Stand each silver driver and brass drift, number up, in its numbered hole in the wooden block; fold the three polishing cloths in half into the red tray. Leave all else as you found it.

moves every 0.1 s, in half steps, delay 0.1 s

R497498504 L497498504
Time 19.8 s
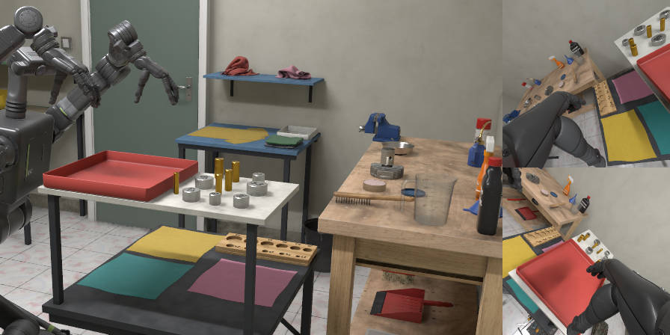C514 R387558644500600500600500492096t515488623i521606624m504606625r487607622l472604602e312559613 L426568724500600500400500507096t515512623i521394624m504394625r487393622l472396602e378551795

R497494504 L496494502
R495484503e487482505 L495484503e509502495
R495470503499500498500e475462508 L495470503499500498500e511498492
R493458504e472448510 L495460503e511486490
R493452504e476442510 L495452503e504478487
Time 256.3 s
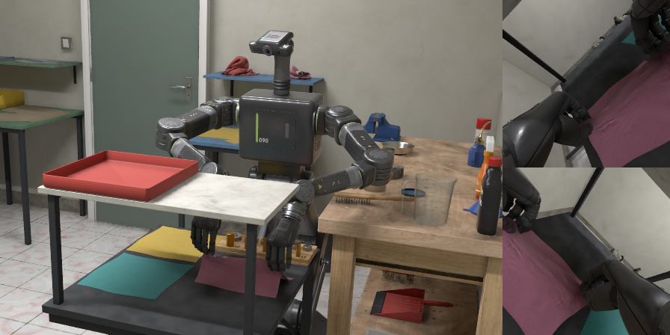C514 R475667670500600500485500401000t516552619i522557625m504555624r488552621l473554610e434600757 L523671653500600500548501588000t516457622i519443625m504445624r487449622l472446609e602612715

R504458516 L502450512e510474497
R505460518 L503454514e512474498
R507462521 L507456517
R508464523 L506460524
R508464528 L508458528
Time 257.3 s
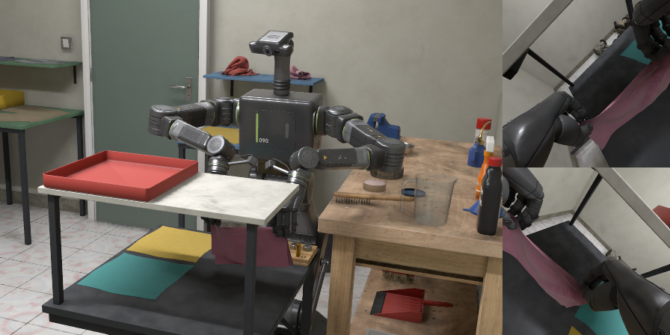C514 R479650680500600500485500401000t516552619i522557625m504555624r488552621l473554610e427590761 L526651663500600500548500588000t516457622i519443625m504445624r487449622l472446609e611603716

R508466528 L510464531
R508468528 L510464531
R506466520 L506464524
R505468513 L504466516
R502474508 L500472509e502482499
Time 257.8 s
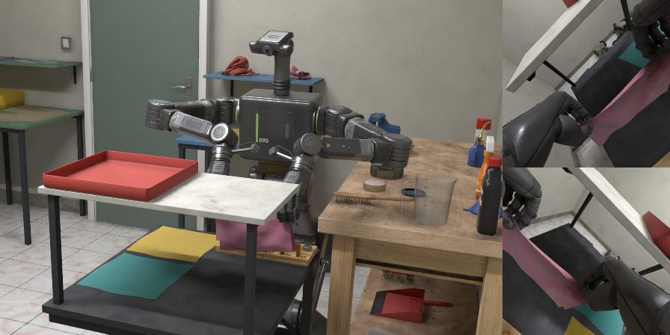C514 R481641687500600500485500401000t516552619i522557625m504555624r488552621l473554610e424585763 L529642671500600500548500588000t516457622i519443625m504445624r487449622l472446609e616599718

R500480504 L500478504
L499486503
hold
R499498503
hold
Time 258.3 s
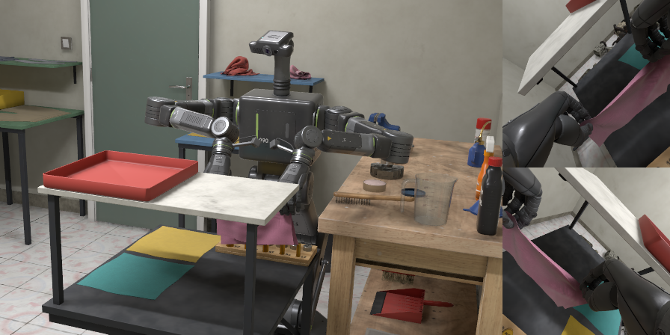C514 R482637688500600500485500401000t516552619i522557625m504555624r488552621l473554610e424583764 L529637672500600500548500588000t516457622i519443625m504445624r487449622l472446609e616596718

hold
hold
hold
hold
hold
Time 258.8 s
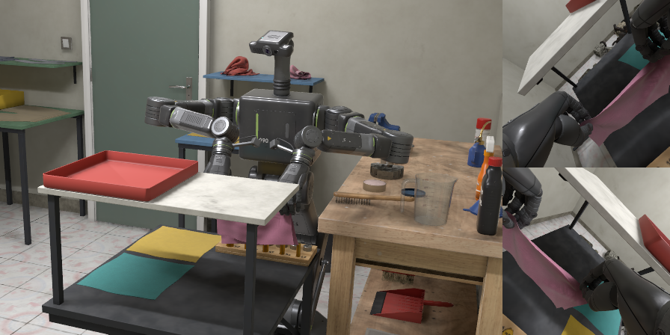C514 R482637688500600500485500401000t516552619i522557625m504555624r488552621l473554610e424583764 L529637672500600500548500588000t516457622i519443625m504445624r487449622l472446609e616597718

hold
hold
hold
hold
hold
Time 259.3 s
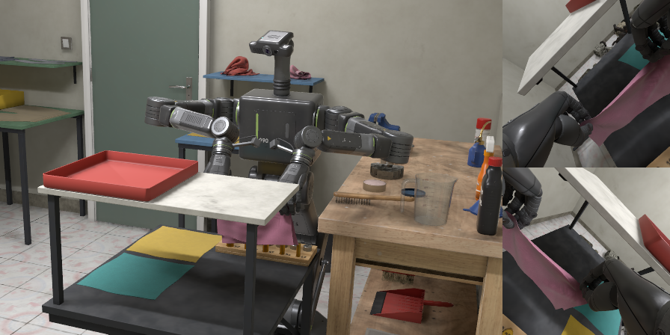C514 R482637688500600500485500401000t516552619i522557625m504555624r488552621l473554610e424583764 L529637672500600500548500588000t516457622i519443625m504445624r487449622l472446609e616597718

R499496503 L499496503
R499486503497500499500 L500486504498500501500
R500474504494500501500 L500474504495500503500
R500460504490500503500 L500460504490500503500
R501448506488498504500 L501448506488500504500
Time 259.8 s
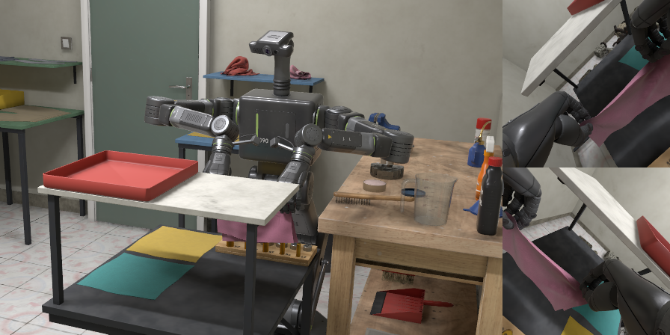C514 R482636688500600499485499401000t516552619i522557625m504555624r488552621l473554610e424582764 L529636672500600499548501588000t516457622i519443625m504445624r487449622l472446609e616596718

R501434506487500505500 L501434506487500505500
R502426508485500506500 L502424508485500506500
R502422508483500507500 L502420508482500505500
R499422507483500507500 L501422506482500505500e506472503
R499420507483500507500 L501422506483500507500e505468504
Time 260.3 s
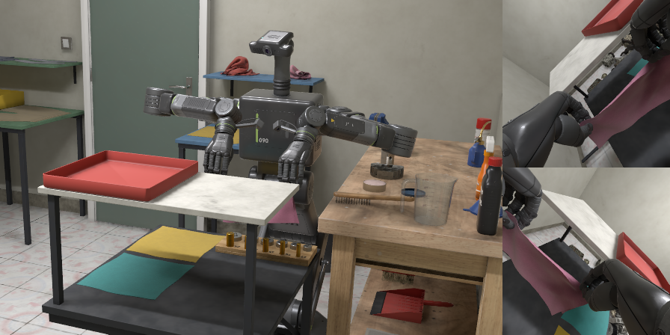C514 R482620689496599487485487402000t516552619i522557625m504555624r488552621l473554610e423574767 L529620673495599487548513587000t516456622i519442625m504445624r487449622l472446609e619591719

R501422506483500507500 L501422506483500507500
R500422504482500505500 L501422506483500507500
R500422504482500505500 L500422504482500505500
R498420505483500507500 L499422503482500505500
R500422504483500507500 L498422505482500505500
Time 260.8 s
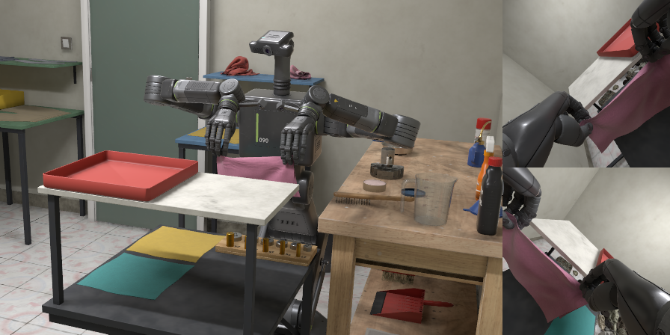C514 R482598689490595470487469406000t516552619i522557625m504555624r488552621l473554610e423565770 L529598673490595470546531583000t516456622i519442625m504445624r487449622l472446609e620584720

R500424504482500505500 L500422504483500507500
R500424504482500505500 L500422504483500507500e500470504
R499422503481500507500 L500422504481500507500
R499424503481500507500 L500424504480500506500
R500432504484500504500 L500432504485500506500
